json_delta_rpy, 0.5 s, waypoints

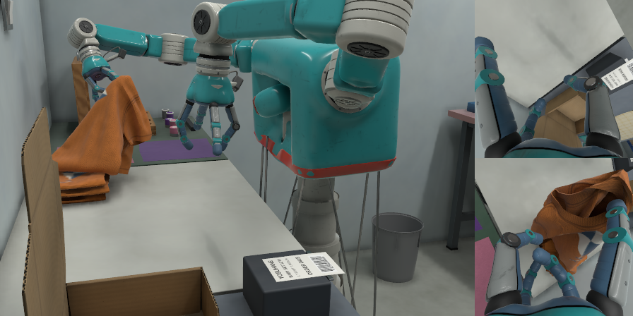R 522 -273 227, -27 51 -81, 87 49 1, 0, tips 0 -30 119, 90 0 113, 0 -24 92, -40 0 123. L 354 313 239, 11 0 -99, -99 0 -11, 45, tips 0 29 123, 96 0 109, 0 -29 124, -96 0 108. Base. Camera 522 1218 484, -23 -93 -28, -97 24 0

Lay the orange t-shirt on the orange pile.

{"right": {"position": {"x": -6.4, "y": 21.7, "z": 19.1}, "rotation": {"roll": 6.0, "pitch": 3.2, "yaw": -6.1}, "thumb": {"thumb_x": 0.0, "thumb_y": 0.0, "thumb_z": -0.1}, "index": {"index_x": 0.3, "index_y": 0.0, "index_z": -0.4}, "middle": {"middle_x": 0.0, "middle_y": 0.3, "middle_z": -1.1}, "ring": {"ring_x": -0.3, "ring_y": 0.0, "ring_z": -0.1}}, "left": {"position": {"x": -0.2, "y": -0.1, "z": 0.2}, "thumb": {"thumb_x": 0.0, "thumb_y": 0.0, "thumb_z": 0.4}, "index": {"index_x": 0.7, "index_y": 0.0, "index_z": 0.2}, "middle": {"middle_x": 0.0, "middle_y": 0.2, "middle_z": 0.0}, "ring": {"ring_x": -0.6, "ring_y": 0.0, "ring_z": 0.3}}, "base": {"forward": 0.3, "left": 0.0, "turn_left": 0.0}}
